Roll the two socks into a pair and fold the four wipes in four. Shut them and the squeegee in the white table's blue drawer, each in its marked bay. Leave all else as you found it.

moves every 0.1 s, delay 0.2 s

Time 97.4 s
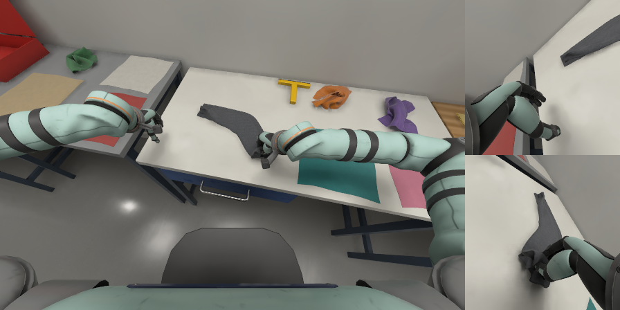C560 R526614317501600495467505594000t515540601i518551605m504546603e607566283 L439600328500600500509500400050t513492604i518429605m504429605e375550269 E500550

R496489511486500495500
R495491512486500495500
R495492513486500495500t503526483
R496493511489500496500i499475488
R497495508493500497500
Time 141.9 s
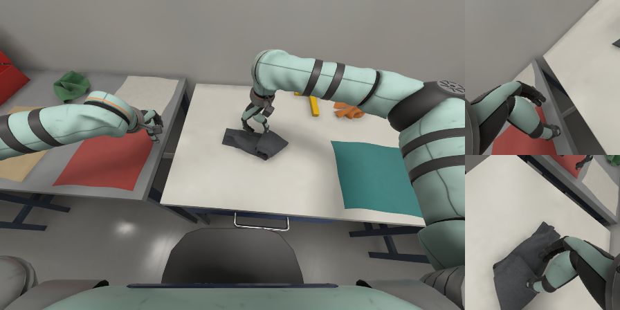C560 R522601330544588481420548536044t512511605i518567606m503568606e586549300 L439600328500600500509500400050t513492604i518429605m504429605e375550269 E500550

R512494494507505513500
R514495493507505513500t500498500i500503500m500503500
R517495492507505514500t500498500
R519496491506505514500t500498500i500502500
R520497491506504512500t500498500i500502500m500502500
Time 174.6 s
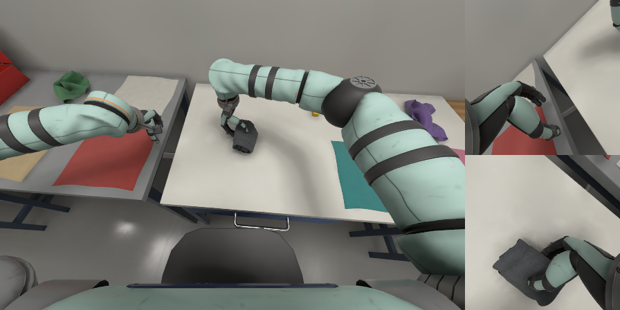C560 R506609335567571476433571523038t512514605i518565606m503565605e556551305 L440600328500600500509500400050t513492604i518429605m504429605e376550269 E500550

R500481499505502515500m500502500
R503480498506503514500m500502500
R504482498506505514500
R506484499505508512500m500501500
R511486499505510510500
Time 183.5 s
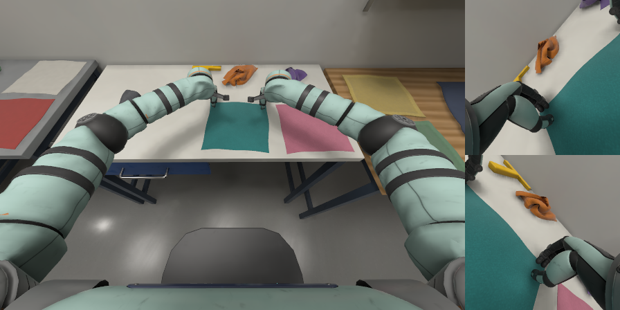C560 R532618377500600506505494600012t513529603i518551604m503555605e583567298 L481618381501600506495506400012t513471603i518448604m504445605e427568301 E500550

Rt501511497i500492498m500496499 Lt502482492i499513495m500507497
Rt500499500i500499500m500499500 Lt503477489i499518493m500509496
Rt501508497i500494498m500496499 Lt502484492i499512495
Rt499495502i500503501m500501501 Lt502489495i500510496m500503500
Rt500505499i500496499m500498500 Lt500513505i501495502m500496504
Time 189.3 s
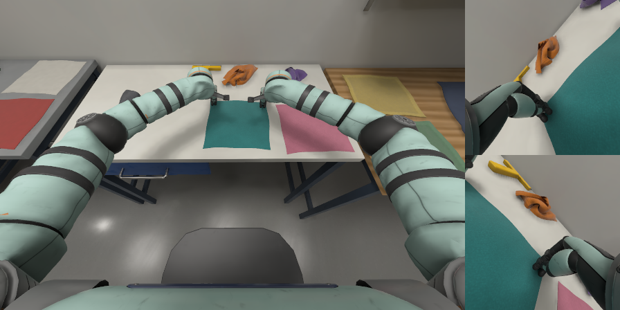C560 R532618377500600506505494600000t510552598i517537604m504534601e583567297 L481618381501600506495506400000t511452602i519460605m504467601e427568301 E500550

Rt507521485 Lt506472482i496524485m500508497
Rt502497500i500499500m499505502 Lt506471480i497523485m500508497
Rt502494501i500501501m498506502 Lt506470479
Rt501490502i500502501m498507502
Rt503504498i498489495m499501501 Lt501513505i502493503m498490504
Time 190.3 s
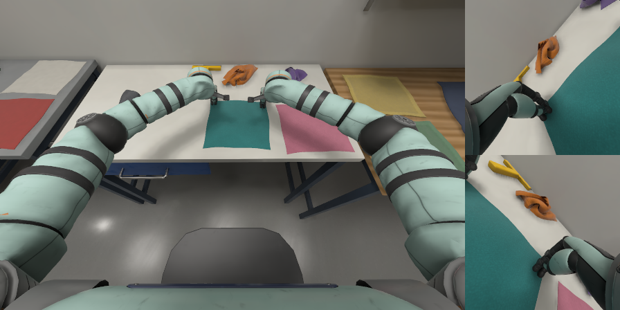C560 R532618377500600506505494600000t511555597i517535603m504532600e583567297 L481618381501600506495506400000t511453602i519460603m504464600e427568301 E500550

Rt502487504i502504502m497508503 Li501498501
Rt502493502i503499500m497507502 Lt498510503i502498501m498494503
R500494499499500500500t500487506i503504502m497510504 L499495499t498507503i501500501
R500488499498500500500t499485508i502505502 L499489499498500500500i501500500
R499485499497500500500t499485508i502506502m496508504 L500486498496500500500t498508503i501500500
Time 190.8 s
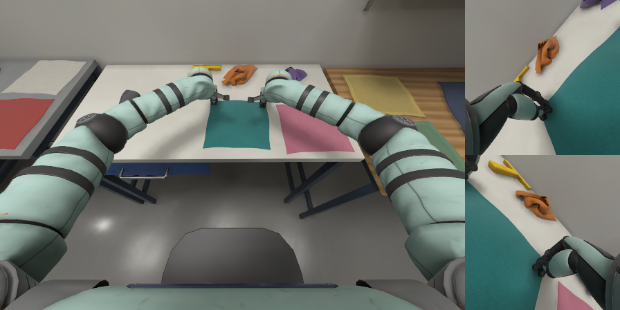C560 R532618377500600505505495600000t511553595i518536603m504533598e583567297 L481618381501600506495506400000t512453601i520460603m503464600e427568301 E500550

R499485499496499500500t499483508i502507501m497509503 L501487497496500501500t497511503i501496501m498492503
R499488499t498477508i502510501m497513504 L500490497497500501500t497515503i502493501m498491503
R500492498499500500500t498476508i503513501m497515504 L500493497t497518503i502489501m499487503
R500495497i502512500m497511504 L500495496t497514503i501494501m499493502
R500497496t498482504i501511499m499509501 L499496495t498514502i500492501m499491501
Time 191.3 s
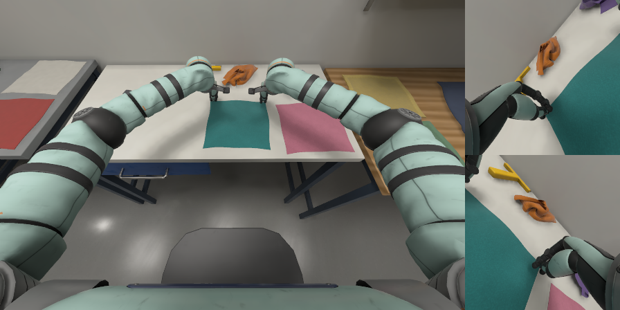C560 R532612377500600500504500600000t512546600i520541605m502541601e582564298 L481612380500600501495501400000t512457603i521457603m502458602e428565302 E500550

R500497495t500492501i500505500m500505501 L499497494t500507501i499496501m500495501
R500496494t501494500i499505500m500506501 L500497493t501507500i499493501m501493501
R500497493t501496500i499504501m502505501 L500497493t502503500i498497501m501497501
R499497492t502496500i498504501m502504501 L500497492t502506499i498494500m501495500
R499498492500501500500t501496499i498504500m501504500 L500497492t501503499i498498500m501498500
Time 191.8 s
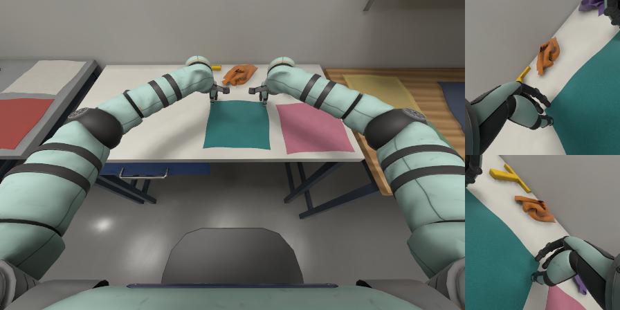C560 R532611375500600500504500600019t510524605i521555605m500555604e584563298 L481611378500600501495501400016t510475605i521447605m502446604e426565301 E500550

R499498492t501496500i498504500m501504501 L499498492t501506499i498494499m501495500
R500498491t501496500m501503500 L499498491t501503500i499497500m501497500
R500498490t501495500i499504500m501504500 L500498490t501506500i499494500m500494500
R500498490t501495500i500504500m501504500 L500498489
R499498489t501495499i499505500m501505500 L500498489t501506500i499494501m500494501
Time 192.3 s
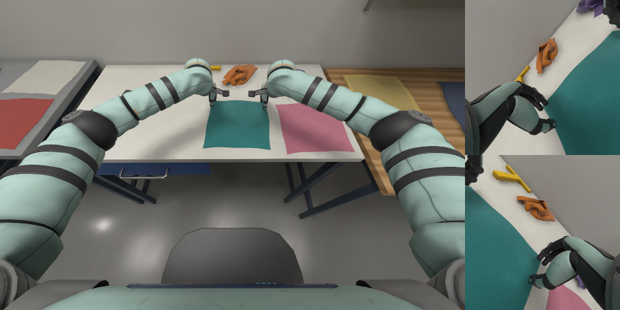C560 R532611371500600500505500600030t511518605i518560605m503561605e586563297 L480611374500600501495501400027t512481605i518441605m503441605e423566301 E500550

R499498489 L500498489i500496500
R500498489t501496500i500505500m500505500 L500498488t500506500i500495500m501495500
R500499487t500496500 L500499487t500504500
R499500484 L500500484t500503500
R499502480t500498500 L499502480t500502500i500498500m500498500
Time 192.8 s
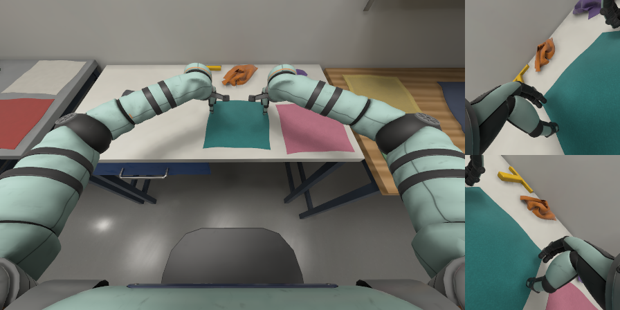C560 R532611366500600501505500600043t513512604i518567605m504567605e589564295 L481611368500600501495501400043t512488605i518433605m503433605e420567299 E500550

R500503477i500501500 L499503477
R500503478 L500503478e491502496
R500502483 L500503483
R499501490 L500501490
hold
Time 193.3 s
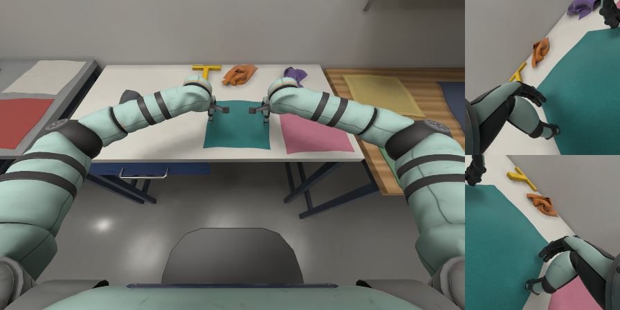C560 R531613355500600501505499600047t513509604i518569605m503569605e594566293 L480613358500600501495501400047t512491605i518431605m504431605e414569297 E500550

R500499498
L500498499
hold
hold
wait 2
R499498499
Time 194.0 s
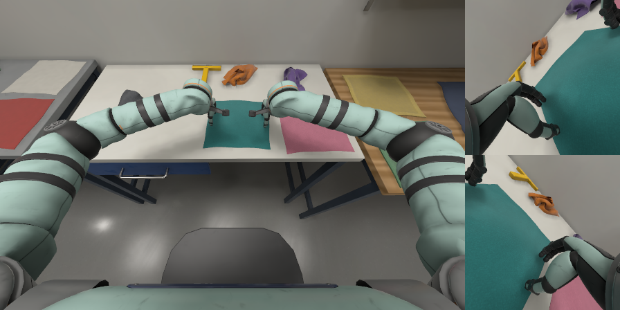C560 R531613353500600500505500600047t513509604i518569605m503569605e595566292 L480613356500600501495501400047t512491605i518431605m504430605e413569296 E500550

L499499499
R499498499
hold
L500498499
hold
R500501499 L500501499
R499506500e497501501 L501506499
R499510500 L502509500
R499511500 L502510500
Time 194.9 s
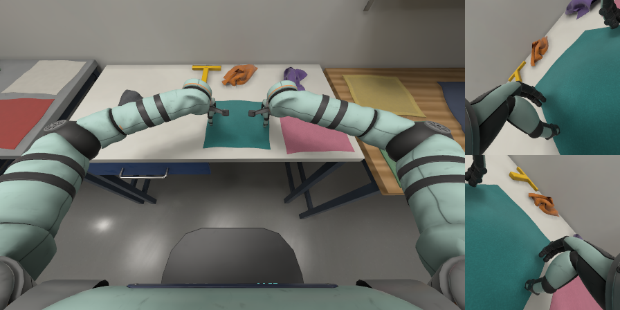C560 R531613353500600500505500600047t513509604i518569605m503569605e595566292 L480614356500600501495501400047t512491605i518431605m504430605e413569296 E500550

R499508500 L501508499
hold
R500500499
hold
Lt501501500
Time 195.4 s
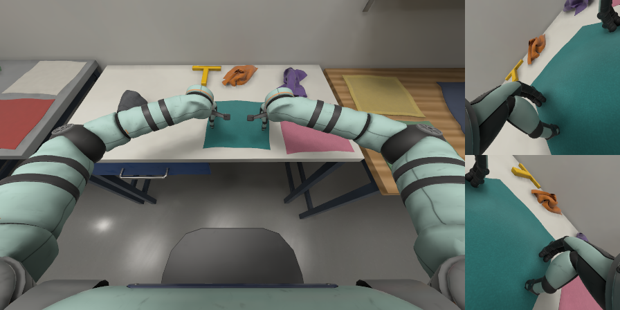C560 R530618354500600500505500600047t512509604i518569605m503569605e594568292 L481618357500600501495501400047t512490604i518431605m504430605e414571296 E500550

Rt500503500i500498500 Lt501497500i500502500m500501500
Rt501510500i499494500m500498500 Lt501490499i500506500m500503500
Rt501516498i499490499m500495499 Lt501484498i500510499m500505499
Rt501518498i500489499m500494500 Lt501482497i499511498m500506499
Rt501515497i500490498m500493499 Lt501486497i499510498m500506499
Rt500507499i500494499m500494500 Lt501494499i500506499m500505500
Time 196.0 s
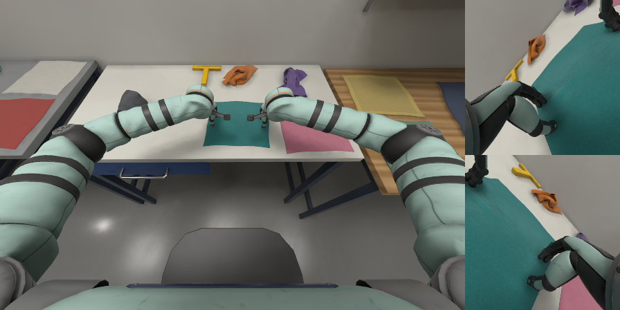C560 R531618354500600500505500600032t513519604i517562605m503566604e594568293 L481618357500600501495501400032t513480603i518437605m504434604e414571297 E500550

Rt500501500i500498500 Lt500500501i500502501
Rt500497501 Lt500504502m500502501
Rt500497501i500501501m500499501 Li500499501
Rt500495501i500502501m500500501 Lt500505501i500498501m500500501
Rt499493501i500504501m500502501 Lt499507501i500496501m500499501
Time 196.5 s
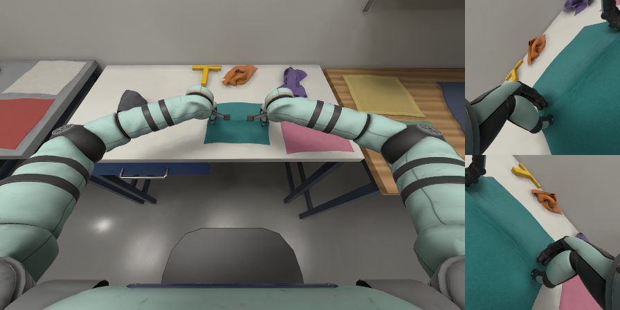C560 R531618354500600500505500600017t513527603i517555604m503559604e594568292 L481618357500600501495501400019t513473603i517444604m504440604e414572296 E500550

Rt499491502i500506501m500503501 Lt499509502i500495501m500498501
hold
Rt500494501i500505501m500503501 Lt500507501i501495501
Rt500494500i500502500 Lt500507500m500498500
Lt500508500
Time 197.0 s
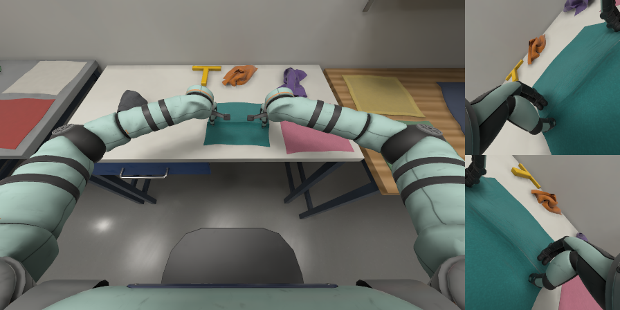C560 R531618354500600500505500600029t513520604i518561605m503561605e594568292 L481618357500600501495501400027t513479604i517440605m504439605e414572296 E500550

Rt500500501i500497500m500498500 Lt500501500i500501500m500502500
Rt501508499i500495499 Lt500493500i500504500m500502500
Rt501514498i500492499m500496499 Lt501486498i500508498m500504499
Rt502519495i500490497m500495498 Lt501482496i500511497m500504498
Rt501513497i500493499 Lm500504499
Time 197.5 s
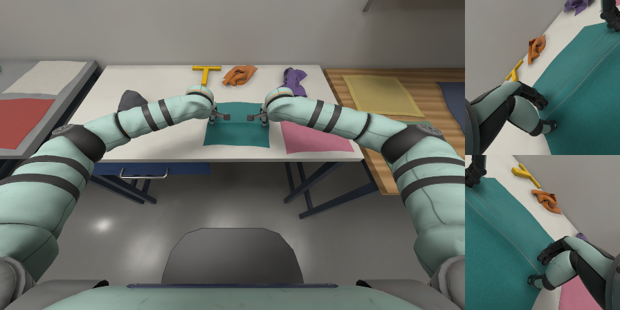C560 R531618354500600500505500600027t513519604i517558605m504560605e594568293 L481618357500600501495501400028t513481604i518441605m504440605e414572297 E500550

Rt500509498i500494499m500496500 Lt501491498i499506499m500504500
Rt500505499m500497500
Rt500505499i500496499m500496500 Lt500496499i500504499m500503500
Rt500506498i500495498m500496499 Lt500495499i500505499m500503500
Ri500495499m500496500 Lm500503500
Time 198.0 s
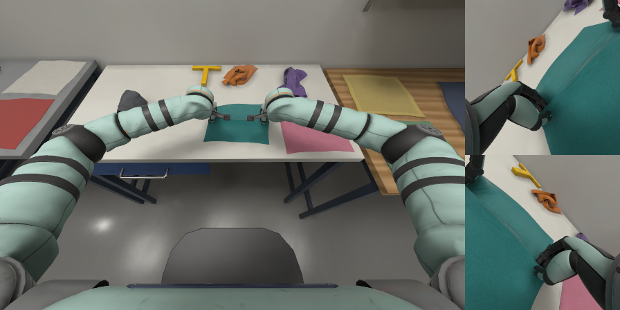C560 R531618354500600500505500600004t514535601i518550603m504554604e594568292 L481618357500600501495501400005t514466601i517451603m504446603e414572296 E500550

Rt500505498 Lt500495498i500504499
Ri499495499 Lt500494498i500505499m500502500
Rt500506498i499494498m500497499 Lm500502500
hold
Lt500493498i500506498m500503500
